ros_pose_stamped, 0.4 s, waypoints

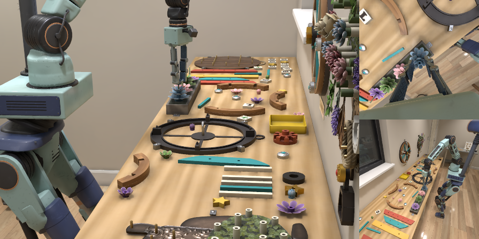R 340 429 929, 0 0 -100, -45 -89 0, 34. Base. Camera 650 -1540 1368, -15 95 -29, 99 15 -3
pose: {position: {x: 0.3400, y: 0.4288, z: 0.9295}, orientation: {x: 0.972, y: -0.233, z: 0.000, w: 0.001}}
gripper: {position: 0.0336}
base: {forward: 0.0000, left: 0.0000, turn_left: 0.000}

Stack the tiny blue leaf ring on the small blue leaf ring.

pose: {position: {x: 0.3397, y: 0.4291, z: 0.9248}, orientation: {x: 0.972, y: -0.233, z: 0.000, w: 0.000}}
gripper: {position: 0.0320}
base: {forward: 0.0000, left: -0.0002, turn_left: 0.000}
